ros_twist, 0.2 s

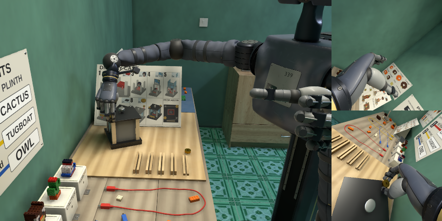R 589 -362 152, -1 -1 -100, 44 90 -1, 21, tips 15 29 124, 24 65 125, 6 65 125, -10 41 65, -21 39 59. L 517 363 481, 95 -28 14, -25 -94 -22, 96, tips 15 12 123, 21 -106 124, 4 -106 125, -13 -107 122, -28 -104 102. Base. Camera 792 610 608, -37 -84 -40, -92 40 3

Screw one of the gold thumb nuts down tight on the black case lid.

right_twist: {linear: {x: 0.000, y: 0.002, z: -0.002}, angular: {x: 0.02, y: 0.00, z: -1.62}}
right_gripper: {position: 0.005}
right_thumb: {thumb_x: -0.004, thumb_y: -0.042, thumb_z: 0.009}
right_index: {index_x: 0.004, index_y: 0.017, index_z: 0.009}
right_middle: {middle_x: 0.000, middle_y: 0.023, middle_z: 0.005}
right_ring: {ring_x: 0.000, ring_y: 0.000, ring_z: 0.015}
right_little: {little_x: -0.004, little_y: 0.000, little_z: 0.013}
left_twist: {linear: {x: 0.000, y: 0.000, z: 0.000}, angular: {x: 0.00, y: 0.00, z: 0.00}}
left_gripper: {position: 0.096}
left_thumb: {thumb_x: 0.000, thumb_y: 0.000, thumb_z: 0.000}
left_index: {index_x: 0.000, index_y: 0.000, index_z: 0.000}
left_middle: {middle_x: 0.000, middle_y: 0.000, middle_z: 0.000}
left_ring: {ring_x: 0.000, ring_y: 0.000, ring_z: 0.000}
left_little: {little_x: 0.000, little_y: 0.000, little_z: 0.000}
cmd_vel: {linear: {x: 0.000, y: 0.000}, angular: {z: 0.00}}
